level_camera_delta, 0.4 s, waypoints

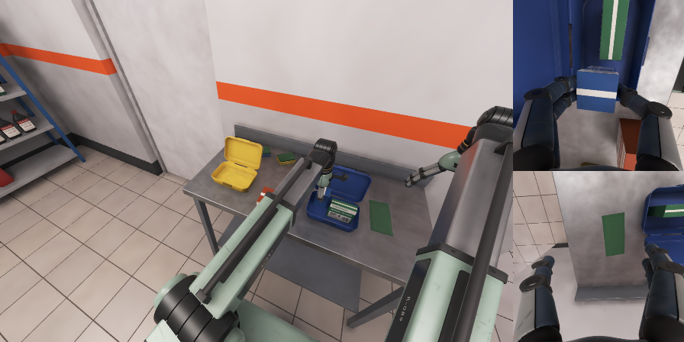R 586 477 419, 0 100 0, -90 0 43, 126, tips 0 -75 146, 12 74 147, -12 74 147. L 278 623 521, 21 98 4, -41 12 -90, 43, tips 0 30 145, 12 -30 146, -12 -30 146. Camera 729, 0 69 73, 100 0 0

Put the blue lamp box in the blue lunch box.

R500500500 L500533500500500500485t500473490i500522494m500522494
